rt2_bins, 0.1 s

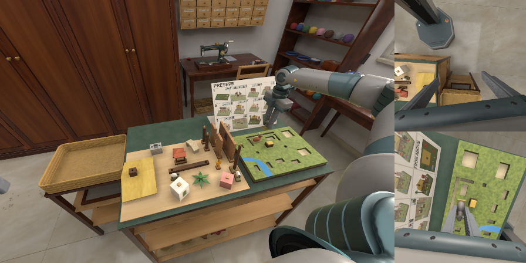R 527 -654 937, 0 1 -100, -99 13 0, 22. L 462 316 1150, 0 0 -100, 0 100 0, 128. Base. Head -27 41. Camera 129 -39 1451, 67 -34 -66, -45 -89 0

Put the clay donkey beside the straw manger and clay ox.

0 125 119 113 128 128 124 231 128 128 128 128 128 128 0 128 128 128 128 128
